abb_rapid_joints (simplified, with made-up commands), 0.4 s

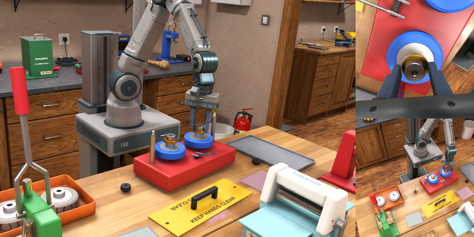R joints -73 21 -70 126 25 49 44, 424 82 140, 1 0 -100, -83 -56 -1, 41. Torso joints 541. Base. Camera 1319 -788 599, -72 61 -33, 63 77 7
MoveAbsJ [-73.2,20.5,-69.7,125.7,25.4,49.3,43.9], v10, fine, tool0;
g_MoveTo 40.8;
Set_torso [541.5];
Set_base [0.0,0.0,0.0];

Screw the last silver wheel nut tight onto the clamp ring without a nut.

MoveAbsJ [-62.3,14.6,-55.2,125.5,16.3,47.1,1.5], v150, fine, tool0;
